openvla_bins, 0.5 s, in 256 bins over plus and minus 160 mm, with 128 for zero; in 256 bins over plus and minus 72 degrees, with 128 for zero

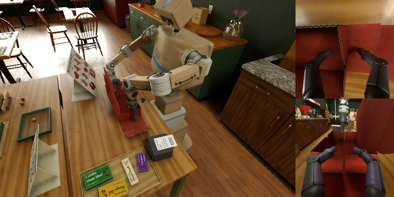R -225 -64 1190, 42 64 -64, -90 26 -34, 40, tips 0 -28 146, 0 28 147. L -103 113 1063, -3 66 75, 43 69 -58, 65, tips 0 41 146, 0 -41 147. Base. Camera 825, 2 -75 -66

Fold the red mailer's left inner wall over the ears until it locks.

128 128 128 128 128 128 91 128 128 128 128 128 128 140 106 69 129 147 166 134 128 128 128 128 128 128 128 128 128
